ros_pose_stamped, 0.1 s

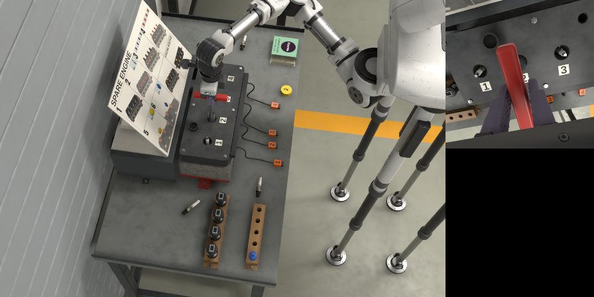R 720 77 284, 1 0 -100, 0 -100 0, 23. Base. Camera 530 1017 1681, 8 -48 -87, -99 -16 0
pose: {position: {x: 0.7195, y: 0.0774, z: 0.2843}, orientation: {x: -1.000, y: 0.001, z: -0.004, w: 0.001}}
gripper: {position: 0.0232}
base: {forward: 0.0000, left: 0.0000, turn_left: 0.000}

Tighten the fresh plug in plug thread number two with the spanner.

pose: {position: {x: 0.7193, y: 0.0774, z: 0.2840}, orientation: {x: -1.000, y: 0.001, z: -0.004, w: 0.001}}
gripper: {position: 0.0568}
